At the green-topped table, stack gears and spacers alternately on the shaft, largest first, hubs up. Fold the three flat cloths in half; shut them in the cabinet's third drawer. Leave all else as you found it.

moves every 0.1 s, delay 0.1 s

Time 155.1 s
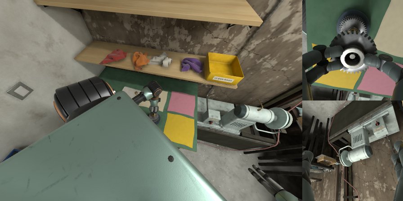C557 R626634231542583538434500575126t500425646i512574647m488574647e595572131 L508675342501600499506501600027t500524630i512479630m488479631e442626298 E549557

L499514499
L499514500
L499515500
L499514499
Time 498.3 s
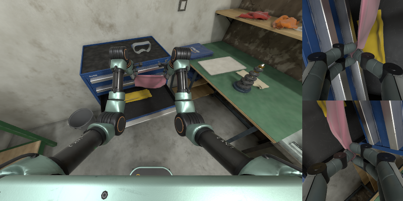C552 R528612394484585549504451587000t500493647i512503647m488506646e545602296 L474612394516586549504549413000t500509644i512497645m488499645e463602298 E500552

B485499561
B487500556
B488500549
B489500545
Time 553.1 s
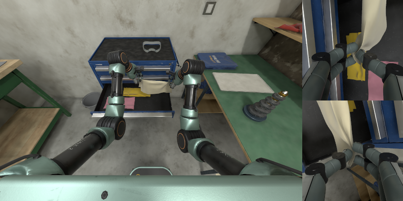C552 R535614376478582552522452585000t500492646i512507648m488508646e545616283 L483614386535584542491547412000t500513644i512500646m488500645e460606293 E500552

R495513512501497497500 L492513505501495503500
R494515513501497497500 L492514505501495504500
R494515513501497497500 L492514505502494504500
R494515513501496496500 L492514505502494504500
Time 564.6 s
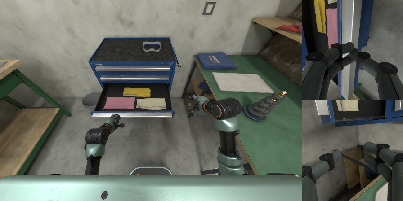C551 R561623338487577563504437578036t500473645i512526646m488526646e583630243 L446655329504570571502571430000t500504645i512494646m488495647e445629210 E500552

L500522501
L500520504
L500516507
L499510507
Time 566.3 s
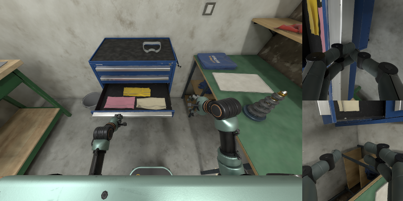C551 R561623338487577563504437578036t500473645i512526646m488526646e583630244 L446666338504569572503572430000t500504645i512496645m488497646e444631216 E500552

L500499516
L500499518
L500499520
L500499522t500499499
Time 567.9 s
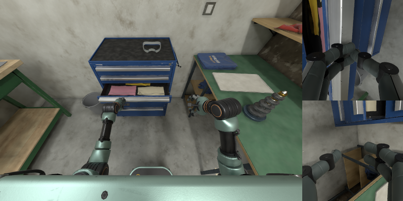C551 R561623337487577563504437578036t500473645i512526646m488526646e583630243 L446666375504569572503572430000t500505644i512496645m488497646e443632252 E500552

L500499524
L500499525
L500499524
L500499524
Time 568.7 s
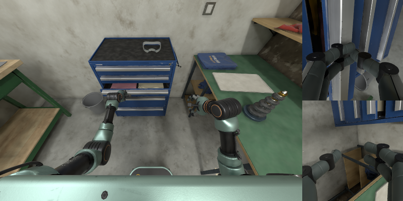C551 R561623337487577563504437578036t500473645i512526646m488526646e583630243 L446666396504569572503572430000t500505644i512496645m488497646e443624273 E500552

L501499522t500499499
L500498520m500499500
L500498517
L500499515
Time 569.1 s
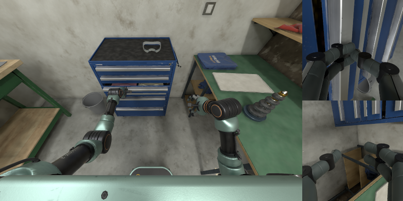C552 R561623337487577563504437578036t500473645i512526646m488526646e583630243 L446666405504569572503572430000t500505644i512496645m488497645e443618282 E500552

L500499513
L500498511i500499501
L500498509
L500499507
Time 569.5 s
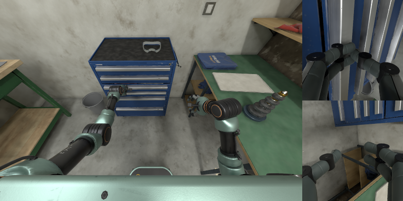C552 R561623337487577563504437578036t500473645i512526646m488526646e583630243 L446666410504569572503572430000t500505644i512496645m488497645e443613289 E500552

L500499504
L500499502
hold
hold
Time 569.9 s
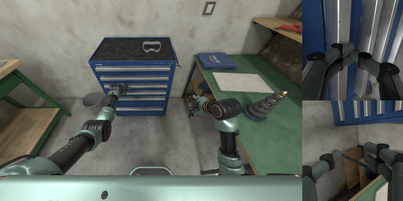C552 R561623337487577563504437578036t500473645i512526646m488526646e584630242 L446665413504569572503572431000t500505644i512495646m488496646e443610292 E500552

hold
hold
L500499500
Lt500498500
L500499501m500501500
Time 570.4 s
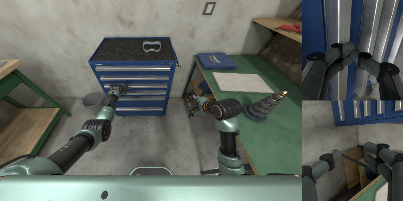C552 R561623337487577563504437578036t500473645i512526646m488526646e584630242 L446666413504569572503572430000t500505644i512495646m488496646e443610292 E500552

hold
hold
hold
Rt500491500i500509500m500509500 L500498496t500505502i500494502m500495502
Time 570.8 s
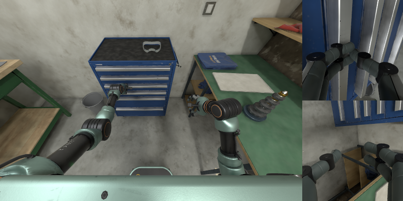C552 R561623337487577563504437578036t500473645i512526646m488526646e584630242 L446666413504569572503572430000t500504644i512495646m488495646e443609293 E500552

Rt500483500i500517500m500518500 L500498491t500527508i500470507m500470507
Rt500475500i500525500m500525500 L500498486t500556506i500448505m500450506
Rt500474500i500527500m500527500 L500498483t500560499i500443499m500444500
Rt500472500i500524500m500524500 L500495481t500544494i500450493m500451494
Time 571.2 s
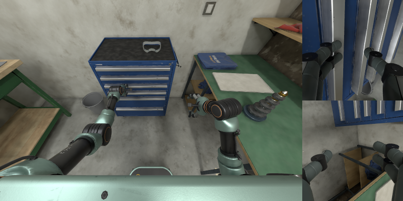C552 R561623337487577563504437578074t500454646i512545647m488545647e584630243 L446666408504570571503571430055t500540653i512467653m488469653e443613289 E500552

Rt500476500i500524500m500524500 L500492480t500526493i500452487m500451487
Rt500485500 L500497472500500501500t500512496i500483494m500478492
Ri500510500 L500495469i500497499m500495498
Rt500498500i500503500m500503500 L500495469i500506503m500505502
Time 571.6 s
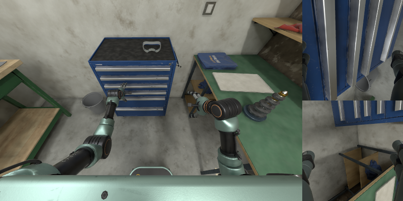C552 R561623337487577563504437578126t500427646i512572647m488572647e583630242 L446664398504569572502572431126t500575646i512420644m488420644e443621278 E500552

Rm500501500 L500494469t500499500
L500493470t500499500
L500492471
L500490470
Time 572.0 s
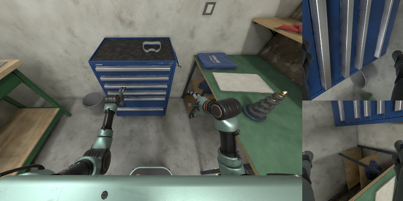C552 R561623337487577563504437578126t500425646i512574647m488574647e584630243 L446662385504569572502572431126t500575645i512426647m488425646e444628265 E500552

L500489471
L500489470
L500488471
L500486471
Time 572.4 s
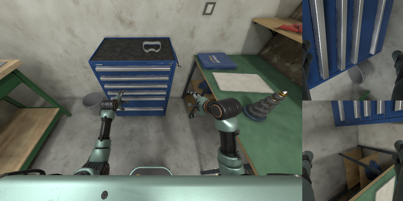C552 R561623337487577563504437578126t500425646i512574647m488574647e583630243 L446657372504569572502572431126t500575645i512426647m488425646e444632253 E500552

L500485471
L500484471
L500484472
L500484474
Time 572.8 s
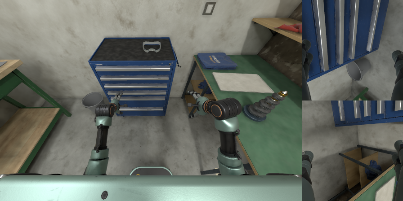C552 R561623337487577563504437578126t500425646i512574647m488574647e583630243 L446651359504569572502572431126t500575645i512426647m488425646e444633242 E500552

L500485478
L500487481
L500489485
L500491488
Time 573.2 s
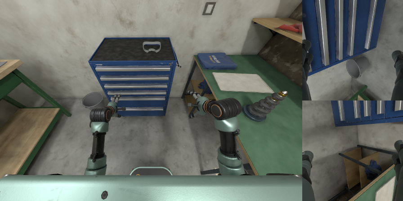C552 R561623337487577563504437578126t500425646i512574647m488574647e583630243 L446645350504569572502572431126t500575645i512426647m488425646e445634235 E500552

L500494491
L500497495
hold
hold
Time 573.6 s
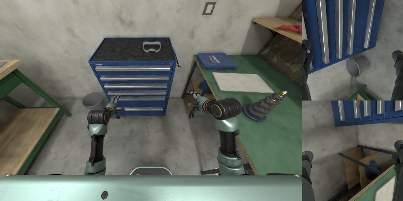C551 R561623337487577563504437578126t500425646i512574647m488574647e583630243 L446643347504569572502572431126t500575645i512426647m488425646e445634232 E500552

hold
hold
hold
hold
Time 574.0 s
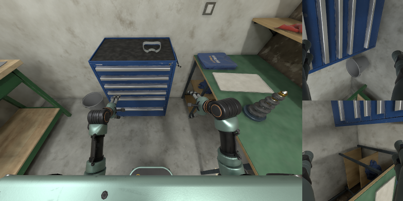C552 R561623337487577563504437578126t500425646i512574647m488574647e583630243 L446643347504569572502572431126t500575645i512426647m488425646e445634232 E500552

hold
hold
hold
hold
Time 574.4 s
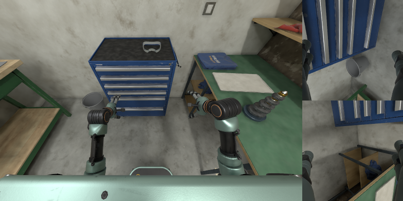C552 R561623337487577563504437578126t500425646i512574647m488574647e583630243 L446643347504569572502572431126t500575645i512426647m488425646e445634232 E500552

done
